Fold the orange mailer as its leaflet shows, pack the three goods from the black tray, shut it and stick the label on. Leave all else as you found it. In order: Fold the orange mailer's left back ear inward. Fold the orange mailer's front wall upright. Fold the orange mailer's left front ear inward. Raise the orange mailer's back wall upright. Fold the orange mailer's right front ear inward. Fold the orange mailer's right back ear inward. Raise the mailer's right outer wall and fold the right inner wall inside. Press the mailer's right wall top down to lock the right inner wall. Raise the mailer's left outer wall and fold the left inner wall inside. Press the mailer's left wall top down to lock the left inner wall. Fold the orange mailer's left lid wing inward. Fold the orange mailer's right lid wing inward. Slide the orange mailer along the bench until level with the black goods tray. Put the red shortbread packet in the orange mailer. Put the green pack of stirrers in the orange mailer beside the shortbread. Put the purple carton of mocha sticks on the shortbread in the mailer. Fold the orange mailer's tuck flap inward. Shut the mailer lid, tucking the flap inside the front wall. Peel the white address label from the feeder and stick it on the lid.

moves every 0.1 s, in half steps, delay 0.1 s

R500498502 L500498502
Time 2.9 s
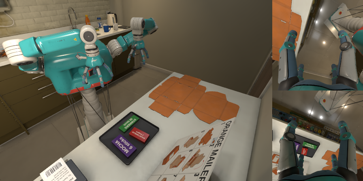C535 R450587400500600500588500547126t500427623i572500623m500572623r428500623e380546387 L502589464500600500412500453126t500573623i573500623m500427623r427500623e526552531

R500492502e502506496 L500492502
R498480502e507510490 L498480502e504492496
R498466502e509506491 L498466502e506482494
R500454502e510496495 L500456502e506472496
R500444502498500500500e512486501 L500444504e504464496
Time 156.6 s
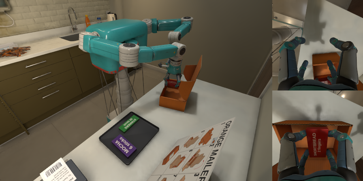C535 R560619436499600500592501539070t500457623i540500623m500541623r459500623e496559409 L567614482510599496593493536086t500549623i550500623m500450623r451500623e598552547

R518508501t500509499i489496498m497486497r518496496
R504500500i489496498m497486498r518496496
Ri489496498m497486498r518496496
Ri489496498m497486497r518496496
R500500500i489496498m497486497r518496496
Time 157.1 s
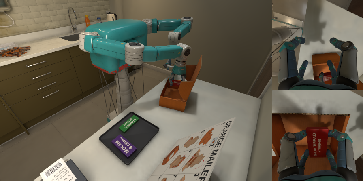C535 R564620437499600500592501539070t500458623i540500623m500541623r459500623e497560412 L567614482510599496593493536086t500549623i550500623m500450623r451500623e598552547

R500506500i489496498m497486497r518496496
R500514502i489496498m497487497r518496496e502502504
R500528502i489496498m496487497r518496496
R502540504i489496498m496487498r518496496
R502550504i489495498m496487498r518496496
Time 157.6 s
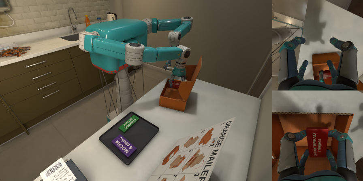C535 R564626437499600500592501539070t500458623i540500623m500541623r459500623e498563413 L567614482510599496593493536086t500549623i550500623m500450623r451500623e598551547

R502552502i489495498m496487498r518496496
R500548502i489495498m496487498r518495496
R500544502i489495498m496487498r518495496
R500532502i489495498m496487498r518495496
R498518502i489495498m496487498r518495496
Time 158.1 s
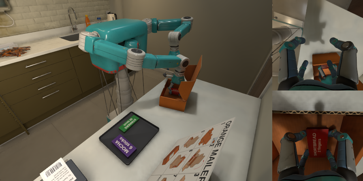C535 R565639437499600500592501539070t500458623i540500623m500541623r459500623e498570416 L567614482509599496593493536086t500549623i550500623m500450623r451500623e598551547

R498504500i489495498m496487498r518495496
Rt500509498i489495498m496487498r518495496
Ri489495498m496487498r517495496
Ri489495498m496487498r517495496
Rt500506499i493497499m497491499r512497498
Rt500502500i498499500m499497500r504499500
Rt500499500i501500500m500501500r499500500
Rt500498500i502500500m500502500r498500500
Rt500497500i503500500m500503500r497500500
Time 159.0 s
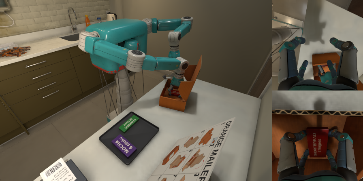C535 R565641437499600500592501539074t500456623i543500623m500543623r457500623e498571416 L567614482509599496593493536086t500549623i550500623m500450623r451500623e598551547

Rt500496500i505500500m500504500r495500500
Rt500490500i511500500m500510500r490500500
R500498502t500493500i509500500
Rt500497500i505500500r495500500
hold
Rm500501500
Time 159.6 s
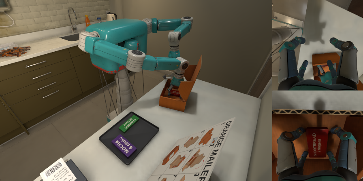C535 R565641437499600500592501539092t500448623i552500623m500553623r448500623e498571417 L567614482510599496593493536086t500549623i550500623m500450623r451500623e598551547

Rm500499500
Rm500499500
hold
R498496500
R498486500
R498470500
R500452500
R494434500e497460482
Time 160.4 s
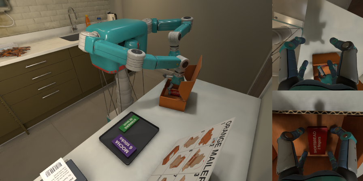C535 R565636437499600500592501539091t500448623i552500623m500552623r448500623e498568415 L567614482509599496593493536086t500549623i550500623m500450623r451500623e598551547

R474414498e483446459
R446408492e469444437
R415432486
R391462476
R389484454
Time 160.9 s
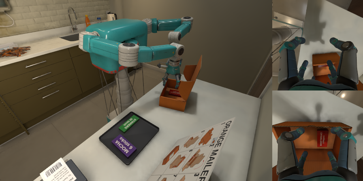C535 R548618434500600500592500539091t500448623i552500623m500552623r448500623e486556397 L567614482509599496593493536086t500549623i550500623m500450623r451500623e598552547

R401492434500496500500
R423496424500478502500
R442496419500462502500e425490452
R452498416500454500500e429490461
R456498415500452500500e430492467
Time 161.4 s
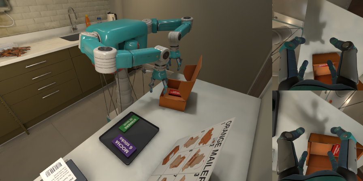C535 R529617413500600500580500560091t500448623i552500623m500552623r448500623e464554381 L567614482509599496593493536086t500549623i550500623m500450623r451500623e598552547

R456498416500452500500
R452498418500452502500
R446500422500452502500
R439498427500452500500
R433500433500452498500
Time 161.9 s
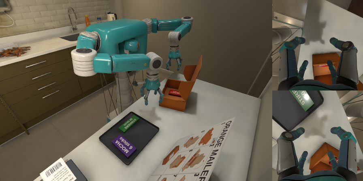C535 R515617390499600500546500589091t500448623i552500623m500552623r448500623e445553374 L567614482509599496593493536086t500549623i550500623m500450623r451500623e598552547

R428500438498452500500
R422504444498450500500
R422510450500452500500e422488500
R429526459500456500500e434496501
R440538465500462500500e446502504
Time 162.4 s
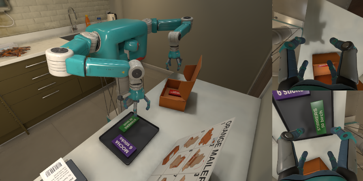C535 R495621375500600500503500600091t500448623i552500623m500552623r448500623e424551373 L567614482510599496593493536086t500549623i550500623m500450623r451500623e598551547

R463540479500478500500
R483534491
R496518498
hold
R498498502
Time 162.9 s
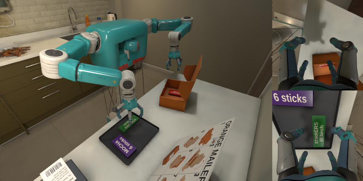C535 R490628372500600500493500600091t500448623i552500623m500552623r448500623e421553373 L567614482510599496593493536086t500549623i550500623m500450623r451500623e598552547

hold
R498500500t500505500i495500500m500495500r505500500
R496510498
R494524498t500499500i499500500m500499500r501500500
R494540498t500507500i488500499m500487499r512500499
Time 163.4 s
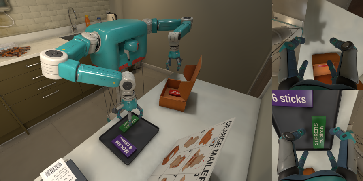C535 R489631372500600500494500600084t500452623i548500623m500549623r451500623e421555373 L567614482510599496593493536086t500549623i550500623m500450623r451500623e598552547

R496550500500498500500t500501500i499500500m500499500r501500500
R498544502t500508500i487500499m500487499r513500499
R498530502t500498500i504500500m500504500r496500500
R498512500
hold
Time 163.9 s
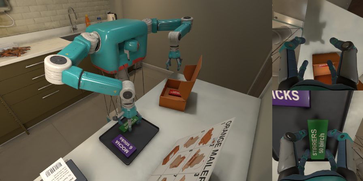C535 R489641371500600500493500600076t500454623i544500623m500544623r457500623e422560373 L567614482510599496593493536086t500549623i550500623m500450623r451500623e598552547

hold
hold
Rt500505500i495500500m500495500r505500500
Rt500512500i488500500m500488500r512500500
Rt500512500i488500500m500488500r512500500
Rt500512500i488500500m500488500r512500500
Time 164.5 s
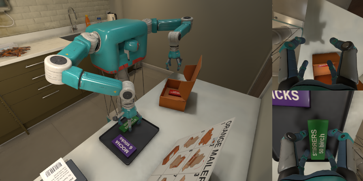C535 R489641371500600500493500600062t500463623i539500623m500538623r462500623e422560373 L567614482510599496593493536086t500549623i550500623m500450623r451500623e598552547

Rt500501500i498500500m500498500r502500500
Rt500504498i493500498m500493498r506500498
Rt500508497i487500496m500488496r512500496
Rt500509497i486500496m500486496r513500496
R500498502i487500497r512500497
Rm500488497
hold
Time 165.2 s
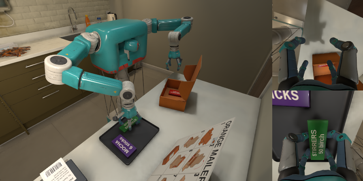C535 R489641372500600500493500600057t500465622i536500623m500535622r464500622e422560373 L567614482510599496593493536086t500549623i550500623m500450623r451500623e598552547

hold
R500480502
R504460504
R521434514
R538418525500506500500
R552428534500526500500
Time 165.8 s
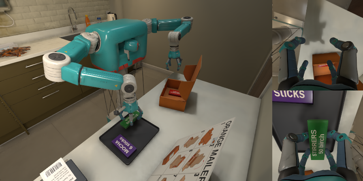C535 R493629374500600500495500600057t500465622i536500623m500535622r464500622e424555372 L567614482510599496593493536086t500549623i550500623m500450623r451500623e598552547

R561448539500544500500
R565464543500552500500e568492501
R567472547500554500500
R566478551500556500500
R564484555500554500500
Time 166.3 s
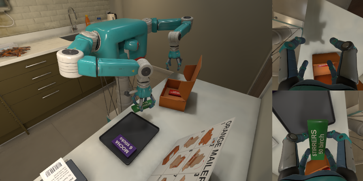C535 R511619386500600500540500592057t500465622i536500623m500535622r464500622e441554373 L567614482509599496593493536086t500549623i550500623m500450623r451500623e598551547

R560484561500554500500
R555486566500554500500
R549488570500556500500e565498519
R545492574500554500500
R543496575500554500500
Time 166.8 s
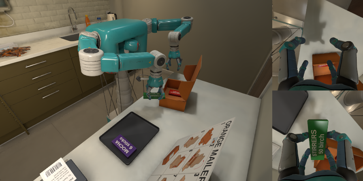C535 R526617405499600500580501560057t500465622i536500623m500535622r464500622e459554378 L567614482509599496593493536086t500549623i550500623m500450623r451500623e598552547

R547496574500550500500
R567498567500532500500
R592500559
R606506534
R604510506500500498500
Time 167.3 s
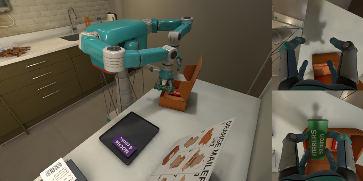C535 R547618420499600500592501539057t500465622i536500623m500535622r464500622e481557392 L567614482510599496593493536086t500549623i550500623m500450623r451500623e598552547

R575514492
R545514491
R519508493
hold
hold
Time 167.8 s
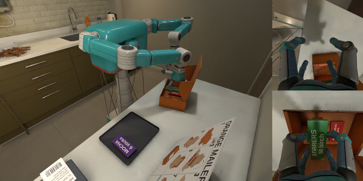C535 R558621419499600500592500539057t500465622i536500623m500535622r464500622e489560400 L567614482510599496593493536086t500549623i550500623m500450623r451500623e598552547

R498496500
hold
R500504500
R498512500
R498528502e504510504
R498540500
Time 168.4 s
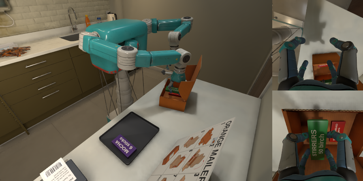C535 R558623419500600500592500539057t500465622i536500623m500535622r464500622e489561401 L567614482509599496593493536086t500549623i550500623m500450623r451500623e598552547

R498548500
R496552500
R498548502
R498544500
R500532500
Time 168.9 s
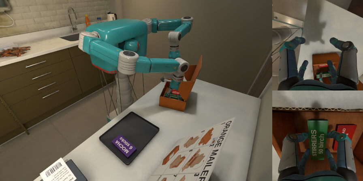C535 R558637418500600500592500539057t500465622i536500623m500535622r464500622e490569403 L567614482509599496593493536086t500549623i550500623m500450623r451500623e598552547

R500520502
R498506502
hold
hold
hold
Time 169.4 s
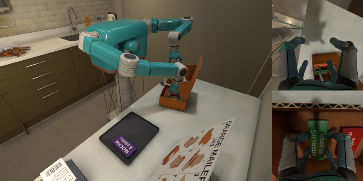C535 R558641418500600500592500539058t500465623i536500623m500536623r464500622e490571403 L567614482509599496593493536086t500549623i550500623m500450623r451500623e598551547

Rt500506499i491499498m501491498r509499498
Rt500502500i497500500m500497500r503500500
Rt500499500i501500500m500501500r499500500
Rt500498500i502500500m500502500r498500500
Rt500497500i503500500m500503500r497500500
Rt500496500i504500500m500504500r496500500
Rt500487500i513500500m500513500r487500500
Rt500486500i514500500m500514500r486500500
Rt500490500i510500500
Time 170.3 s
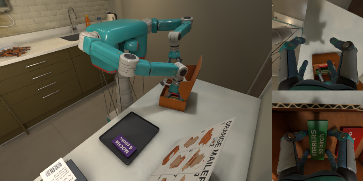C535 R558641418500600500592500539083t500451623i548500623m500548623r452500623e490571403 L567614482509599496593493536086t500549623i550500623m500450623r451500623e598552547

Rm500505500r495500500
hold
hold
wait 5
R500486500
R500472500
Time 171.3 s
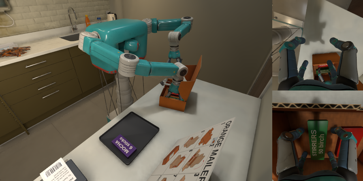C535 R558640418500600500592500539092t500447623i552500623m500553623r447500623e490570403 L567614482509599496593493536086t500549623i550500623m500450623r451500623e598552547

R498454502
R494438504
R479414508e486448473
R459406517e473440462
R426428527
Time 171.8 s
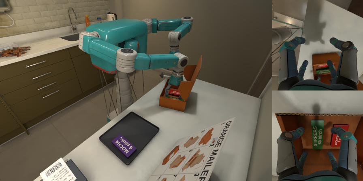C535 R554622420500600500592500539092t500447623i552500623m500553623r447500623e486559397 L567614482509599496593493536086t500549623i550500623m500450623r451500623e598552547

R400460527
R394480490
R404492449500502502500
R420498418500504502500
R437498401500506500500e413492457
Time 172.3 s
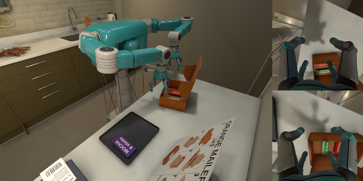C535 R529617413500600499593500538092t500447623i552500623m500553623r447500623e465555381 L567614482509599496593493536086t500549623i550500623m500450623r451500623e598552547

R444498394500512500500e416488466
R444498394502514502500e424488474
R444498396502516502500e427492481
R441500397500516500500
R439500399498516500500
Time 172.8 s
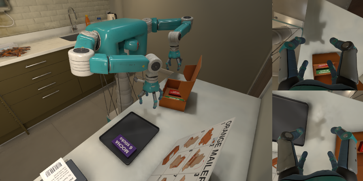C535 R514617384499600501597500526092t500447623i552500623m500553623r447500623e443553374 L567614482509599496593493536086t500549623i550500623m500450623r451500623e598551547

R435500401498514500500
R435500401500514500500
R433502403500516500500
R433504403500516500500
R435512405498516500500
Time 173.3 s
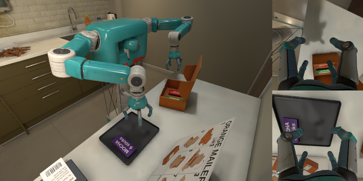C535 R496618356499600501599500511092t500447623i552500623m500553623r447500623e427552372 L567614482509599496593493536086t500549623i550500623m500450623r451500623e598551547

R438524413498514500500
R446534424500512500500
R466538451e496516500
R484534479e504512498
R496516494
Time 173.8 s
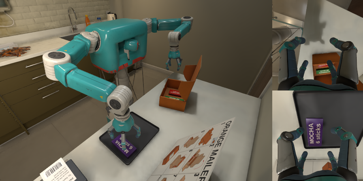C535 R485628339499600501600501503092t500447623i552500623m500553623r447500623e424556372 L567614482510599496593493536086t500549623i550500623m500450623r451500623e598552547

hold
hold
hold
hold
R498498502
R498502502t500495500i505500500m500505500r495500500
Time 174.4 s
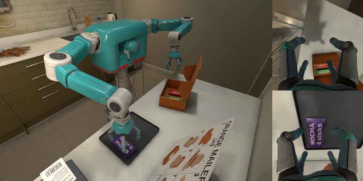C535 R485628339499600500600501503092t500447623i552500623m500553623r447500623e424556372 L567614482510599496593493536086t500549623i550500623m500450623r451500623e598552547

R498512500
R500526500
R500538500i502500500
R498536498
R498528500
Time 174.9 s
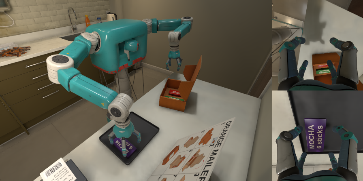C535 R485636339499600500600501503101t500443623i557500623m500557623r443500623e425560372 L567614482509599496593493536086t500549623i550500623m500450623r451500623e598552547

R502516504
R507506509
R507502511
R504506506
R500508502
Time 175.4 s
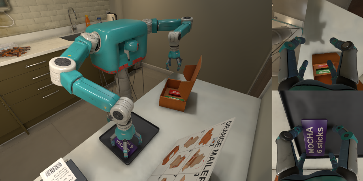C535 R486639340499600500600501503102t500442623i557500623m500557623r442500623e426562373 L567614482510599496593493536086t500549623i550500623m500450623r451500623e598552547

R500510502
R500506502
hold
hold
Rt500510500i492500500m500492500r509500500
Rt500514500i488500500m500488500r513500500
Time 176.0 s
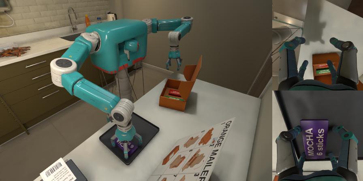C535 R486641340499600500600501503099t500444623i556500623m500556623r443500623e427563373 L567614482510599496593493536086t500549623i550500623m500450623r451500623e598552547

Rt500505500i488500500m500488500r513500500
Rt500494500i488500500m500488500r513500500
Rt500495500i498500500m500498500r502500500
Rt500502500i493500499m500493500r507500500
Rt500509500i489500499m500488499r513500499
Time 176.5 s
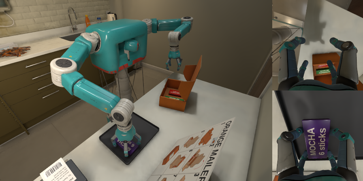C535 R486641340500600500600500503085t500448623i545500623m500546623r452500623e427563373 L567614482510599496593493536086t500549623i550500623m500450623r451500623e598552547

Rt500509500i488500499m500487499r514500499
Rr514500499
Rt500506500
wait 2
R500482502
R503464508
R518438529
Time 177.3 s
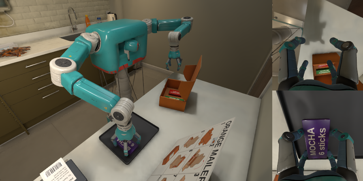C535 R487638341499600500600501503081t500451623i543500623m500545623r454500623e426561373 L567614482509599496593493536086t500549623i550500623m500450623r451500623e598552547

R532422553e502460498
R549428574500496500500e514460499
R558446589500490500500
R561464597500486500500
R563472599500484500500
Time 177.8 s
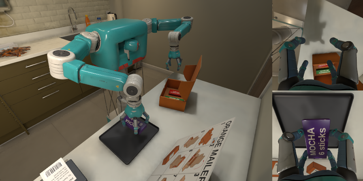C535 R500622361499600500600501510081t500451623i543500623m500545623r454500623e430554372 L567614482510599496593493536086t500549623i550500623m500450623r451500623e598551547

R565476599500484500500
R563480601500484500500
R563482603500484500500e570498509
R561484603502484500500e575500514
R558488605502484500500e575504518
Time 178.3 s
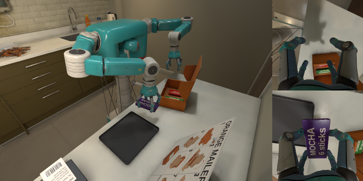C535 R517618389499600500597501525081t500451623i543500623m500545623r454500623e448554375 L567614482510599496593493536086t500549623i550500623m500450623r451500623e598552547

R556490604500482498500e578502524
R556492604500482498500
R556496604500484500500
R567498599500490500500
R577498592
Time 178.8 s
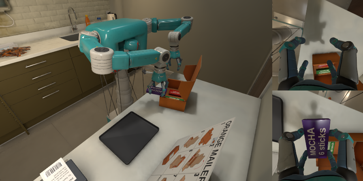C535 R534617417499600500592501538081t500451623i543500623m500545623r454500623e470555384 L567614482509599496593493536086t500549623i550500623m500450623r451500623e598551547

R590498583500498500500
R597500571
R600504560e584504586
R593510547500500498500e572506588
R570512527
